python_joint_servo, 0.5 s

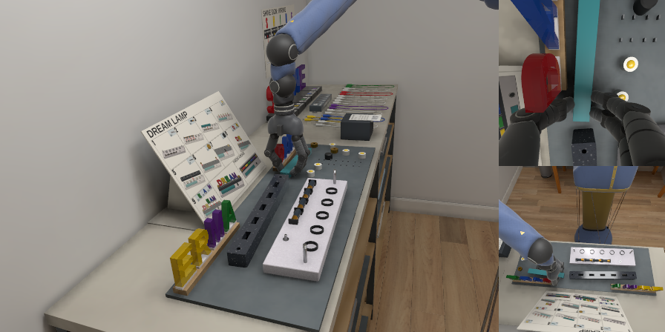R joints 106 39 -126 108 -62 4 -20, 723 -247 897, -1 0 -100, -100 7 0, 23, tips 0 -23 175, 15 23 178, -15 23 177. Torso joints 752. Base. Camera 372 836 1392, 37 -84 -39, -92 -37 -9
arm.servo_j([1.846, 0.672, -2.206, 1.883, -1.076, 0.066, -0.343])
arm.gripper.move(0.023)
arm.move_thumb(0.000, -0.023, 0.175)
arm.move_index(0.015, 0.023, 0.178)
arm.move_middle(-0.015, 0.023, 0.177)
torso.move(0.752)
base.move(0.000, 0.000, 0.000)

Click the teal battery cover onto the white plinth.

arm.servo_j([1.914, 0.595, -2.144, 1.977, -1.122, 0.115, -0.194])
arm.gripper.move(0.009)
arm.move_thumb(0.000, 0.003, 0.164)
arm.move_index(0.015, -0.001, 0.168)
arm.move_middle(-0.015, 0.002, 0.169)
